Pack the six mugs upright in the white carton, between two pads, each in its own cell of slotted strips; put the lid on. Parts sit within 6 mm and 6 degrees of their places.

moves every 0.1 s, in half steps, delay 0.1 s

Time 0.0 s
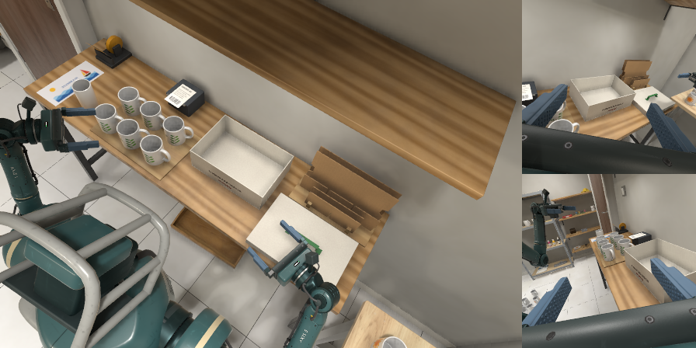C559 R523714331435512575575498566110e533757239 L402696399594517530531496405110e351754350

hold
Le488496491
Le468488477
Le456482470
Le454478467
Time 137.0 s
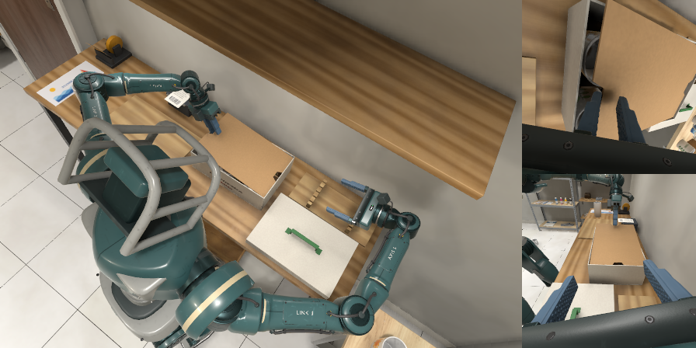C559 R578721366422531555549475584087e573705278 L482750443541588474571452449022e387699437

R501582439474508490462 L480484514519516478500
R503582439472508488500 L478496518522518476500
R503584439470508487500e492492455 L477498519522516474500
R501576443474508488500 L478496516522516474500
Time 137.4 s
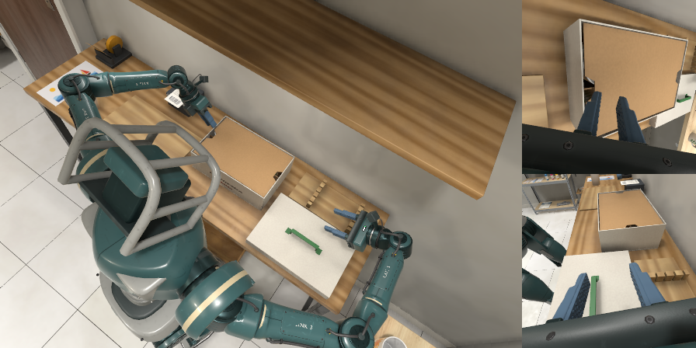C559 R578739353429549551552488584051e571706266 L478744446553583481556450434022e377698432

R502568447477506491500 L478496516522518474500
R503552460481504494500 L478494516522518476500
R502534474487502495500 L476496517522516476500
R501516488 L476494517522516474500
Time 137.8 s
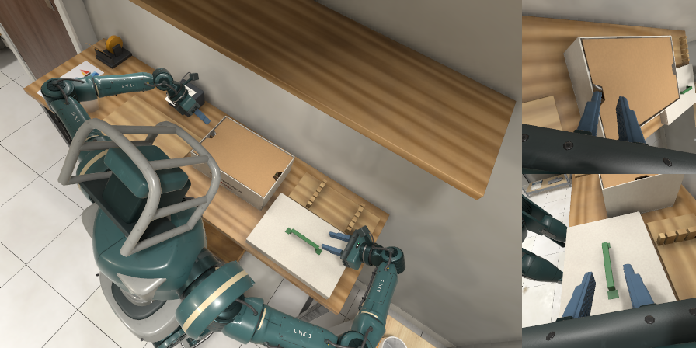C559 R579754342435562545556499583040e570706259 L473743450566574487537453420022e368697425

R499506496498500498500 L476494515522518474500
L478494516522518476500
L478494516522518474500
L477494513522518474500
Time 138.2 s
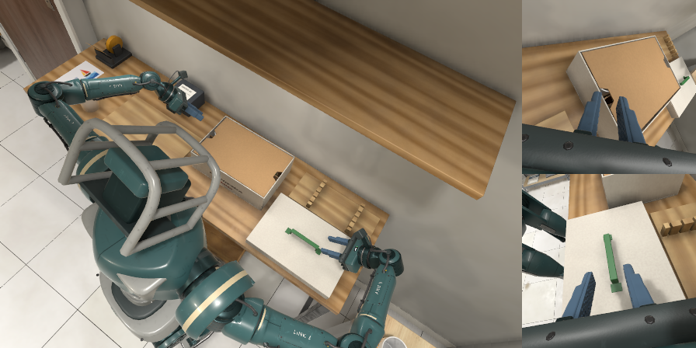C559 R579756340437564543556500583040e569706258 L468742453578562489518461410022e362695420

L476494515522516474500
L477494513522516476500
L477494513522518476500
L477494511522518476500
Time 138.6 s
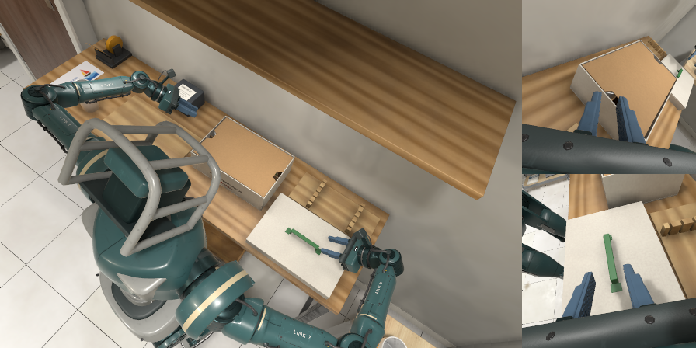C559 R579756340437564543556500583040e569706258 L463740456587548488500475403022e359695416

Re500498500 L479494512521516478500e497514495
L484496509516512483500
L490498506509508488500
hold
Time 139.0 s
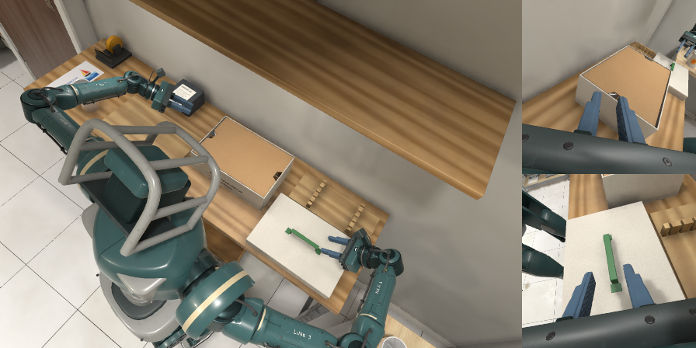C559 R579756340437564543556500583040e569705258 L458739459592535483485492401022e358698415

hold
L500500500
hold
R500502502
R490512508
R480524514
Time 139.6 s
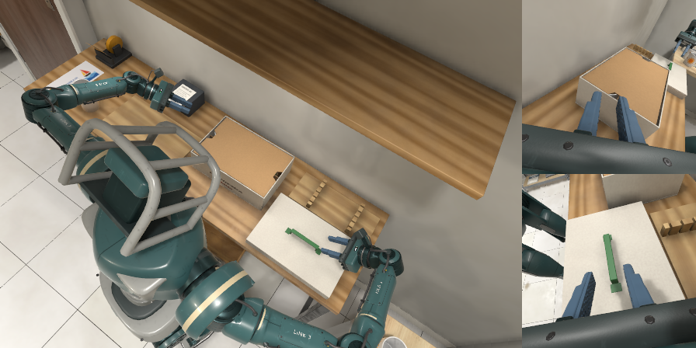C559 R579756340437564543556500583040e569705258 L458739459593533483484492402022e358698415

R467538521
R459546528
R459546528
R464540525
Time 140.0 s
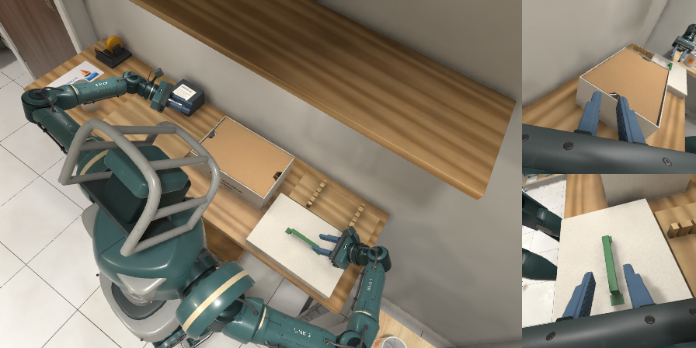C559 R572764345437564543556500583040e569708259 L458739459593533483484492402022e358698415

R468534522
R471530520
R476524515
R481518512
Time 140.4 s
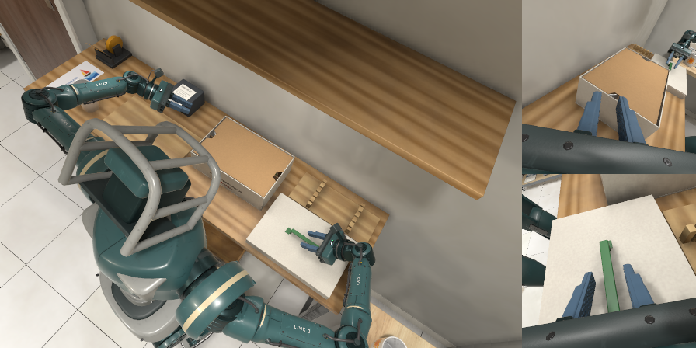C559 R564772350437564543556500583040e570712262 L458739459593533483484492402022e358698415

R490510508
hold
hold
R500500500500502500460
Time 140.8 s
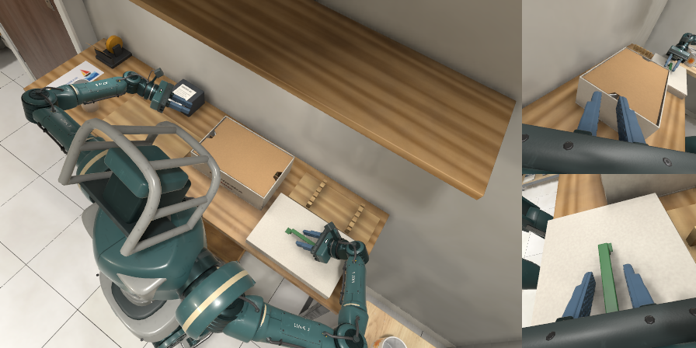C559 R563774352437564543556500583040e570713263 L458739459593533483484492402022e358698415

hold
hold
hold
hold
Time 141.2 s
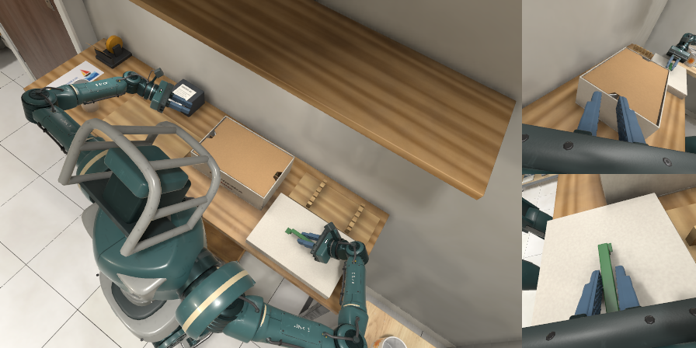C559 R562774352437564544557500582013e570713263 L458739459593533483484492402022e358698415

hold
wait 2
R500478500
R500454500
R502428500
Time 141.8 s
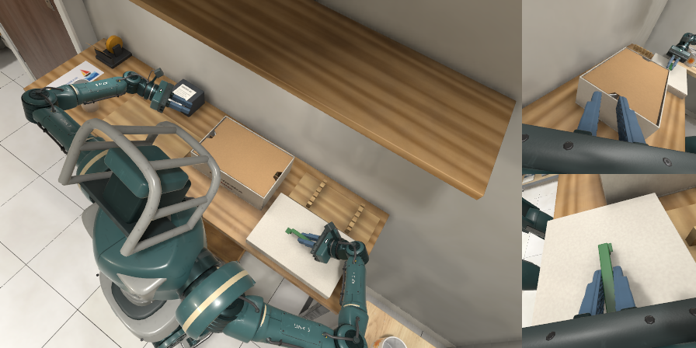C559 R562772352437564544557500582013e570712262 L458739459593533483484492402022e358698415

R502412498
R500402500e501460486
R498398502
R492402510 L500500500502500500500
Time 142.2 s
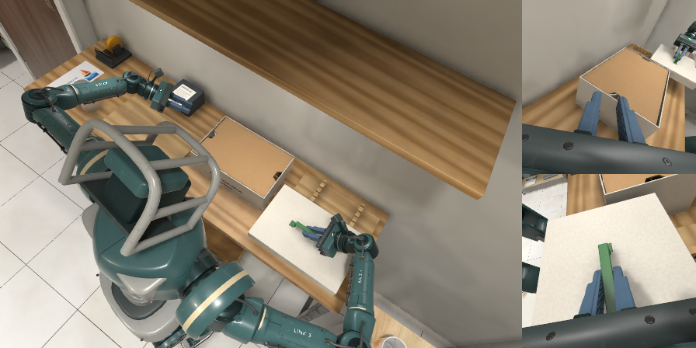C559 R563754352438564544557500582013e570705259 L458739459593533483484492402022e358697415

R485410523
R467436548502498500500
R450468569
R441490579500500498500e514494558
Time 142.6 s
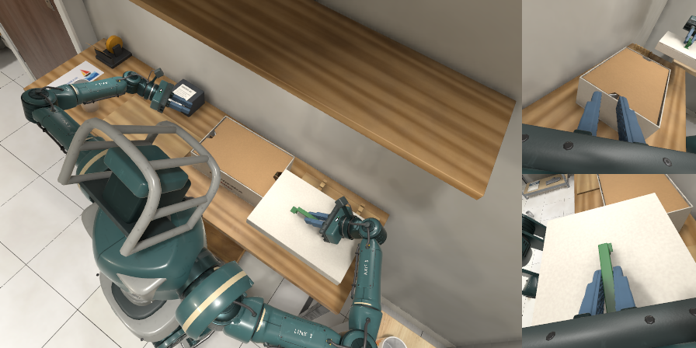C559 R559736357437564544557499582013e571700261 L458739459593534483484493401022e358697415

R438498583e512494566
R438502583502500498500e509496570
R438502583502500498500
R440502583
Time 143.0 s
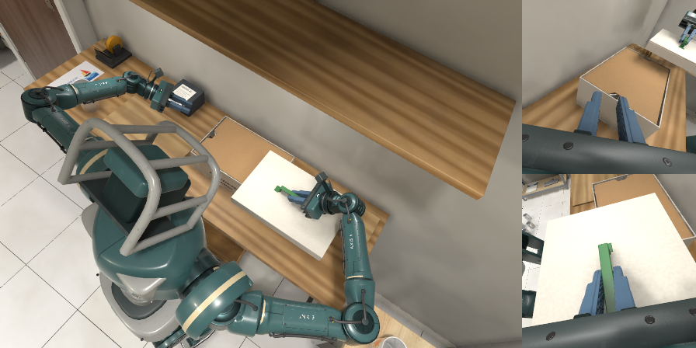C559 R545734375438565544556499583013e573699276 L458739459593534483484493401022e358697415

R441502581500500498500
R438502583
R439502581502500498500
R440502583502500498500e481492586
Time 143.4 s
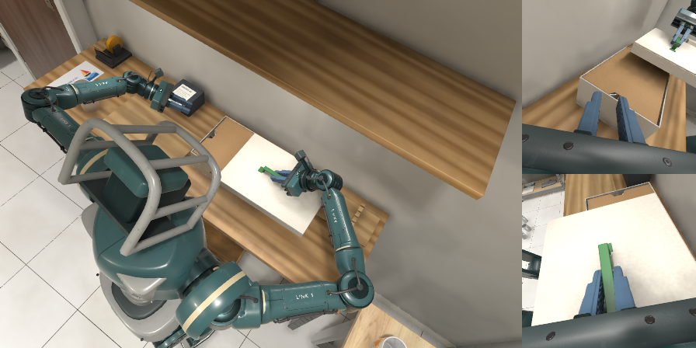C559 R530735395438565544556498583013e572699299 L458739459593534483484493401022e358697415

R440502583
R441500581
R441502579501500496500
R444502578
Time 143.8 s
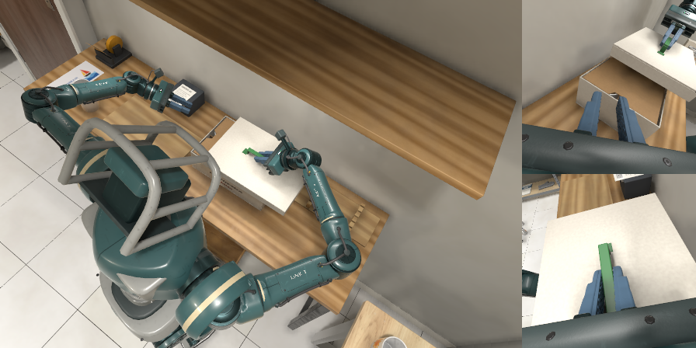C559 R518735411438565544556497583013e567698313 L458739459593534483484493401022e358697415

R447500572502502498500
R461500555
R476500536
R490500516
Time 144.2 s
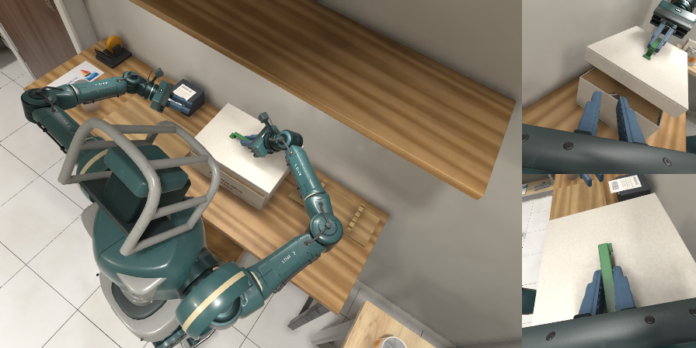C559 R507736426440566544556496583013e558698329 L458739459593534483484493401022e358697415

R497500505
hold
hold
R495516497500498498500
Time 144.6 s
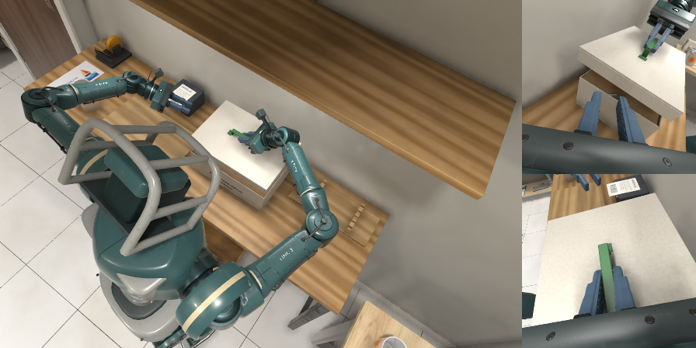C559 R506736428440566545556495583013e556698331 L458739459593534483484493401022e358697415

R491532496499498496500
R490536498
R494534501498500498500
R500526500
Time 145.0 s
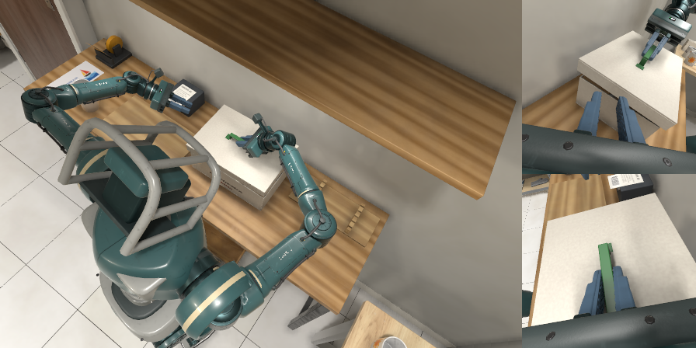C559 R504743428441568544555495583013e556701331 L458739459593534483484493401022e358697415

R508518502
R512514501
R512510501500500502500
R508512502499500506500
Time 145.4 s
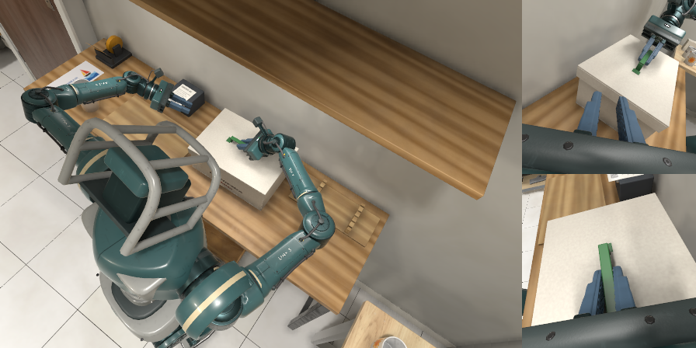C559 R505746428441568544555495583013e556703331 L458739459593534483484493401022e358697415

R505518503498500508500
R504522501500500508500
R502522500501500506500
R500524500
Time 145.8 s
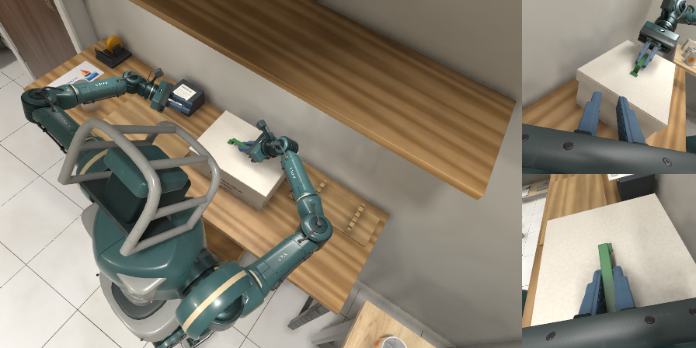C559 R507750428437565543555499583013e555707331 L458739459593534483484493401022e358697415

R498522500
R498518500
R500512500
R500506500500500502500
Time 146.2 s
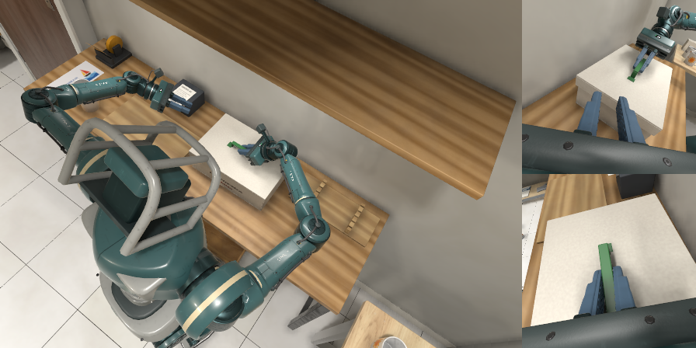C559 R506755428436564543555499583013e554711331 L458739459593534483484493401022e358697415

R500504500
hold
hold
R500500500500500500500
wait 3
R500500500500500500521
hold
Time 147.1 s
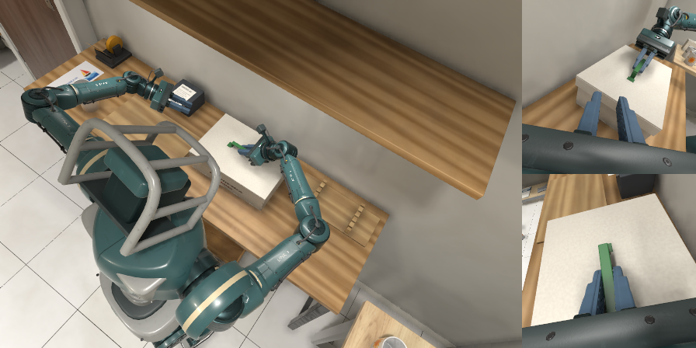C559 R506755428436564543555499583013e554711331 L458739459593534483484493401022e358697415

hold
hold
hold
hold
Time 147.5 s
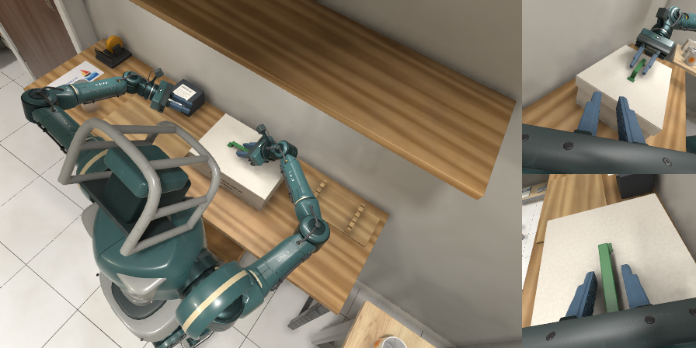C559 R506755428436564543555499583034e554711331 L458739459593534483484493401022e358697415

R502494498
R508476494
R517454489
R531434480
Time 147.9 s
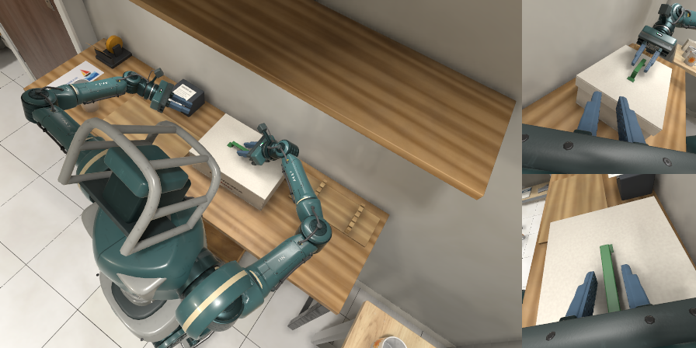C559 R507751427436564543555499583034e555710331 L458739459593534483484493401022e358697415

R541422472
R551420466
R555424463
R555430463
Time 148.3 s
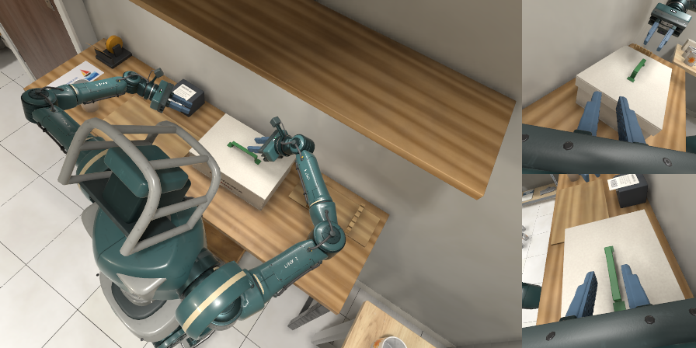C559 R517734421436564543555499583034e561702324 L458739459593534483484493401022e358697415

R548440470498500502500
R536454477
R522472486
hold
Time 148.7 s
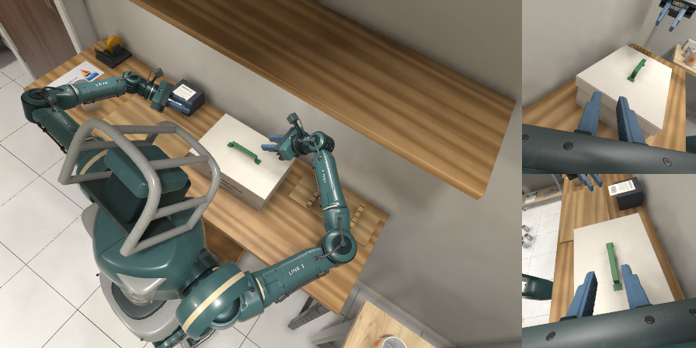C559 R526722415436564543556500583034e565696317 L458739459593534483484493401022e358697415

R502498498
hold
hold
hold
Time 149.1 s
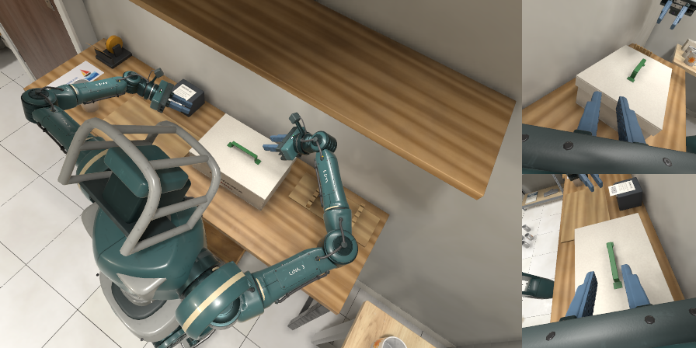C559 R527722414436564542555500583034e566695316 L458739459593534483484493401022e358697415

hold
hold
hold
hold
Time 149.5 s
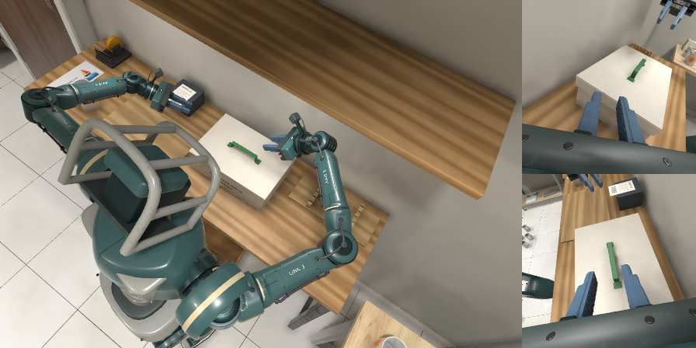C559 R527722414436564542555500583034e566695316 L458739459593534483484493401022e358697415

done
